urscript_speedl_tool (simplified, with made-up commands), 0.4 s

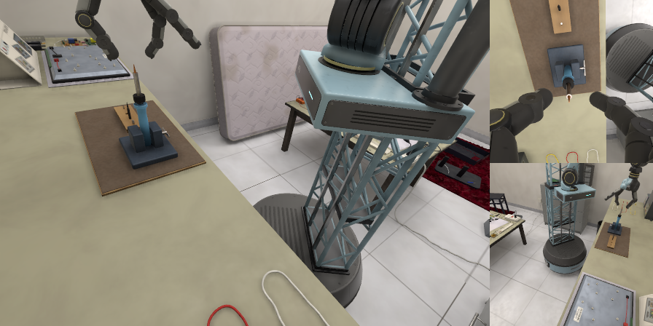R -218 138 528, 3 100 2, 91 -4 42, 49, tips 0 -37 176, 30 124 157, 0 35 178, -30 124 157. Camera 1209, 6 61 79, 99 -10 0

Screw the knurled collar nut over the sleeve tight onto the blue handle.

speedl(in_tool([0.027, 0.003, -0.067, 0.00, 0.00, 0.00]), a=5)
rq_move(172)
set_thumb([0.000, 0.000, 0.000])
set_index([0.000, 0.000, 0.000])
set_middle([0.000, 0.000, 0.000])
set_ring([0.000, 0.000, 0.000])
